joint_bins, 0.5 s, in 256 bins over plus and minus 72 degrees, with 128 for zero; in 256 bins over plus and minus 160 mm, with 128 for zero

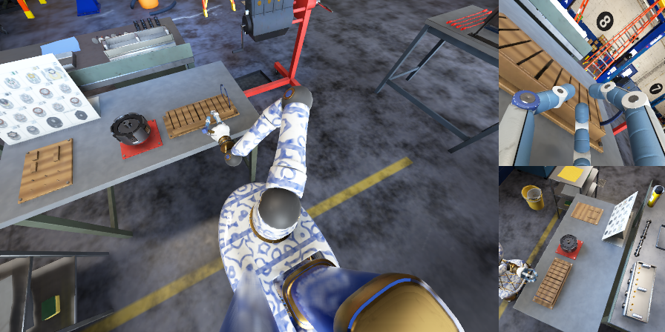R joints 44 74 46 133 -21 -92 27, 600 15 91, 100 -1 3, -2 -96 27, 20, tips 0 -18 146, 16 9 147, -15 9 146. Torso joints 533. Base. Camera -3 122 688, 42 -21 -88, -45 -89 0

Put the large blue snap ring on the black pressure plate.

155 124 122 119 108 157 165 35 128 128 128 128 128 128 128 128 128 128 128 128 128
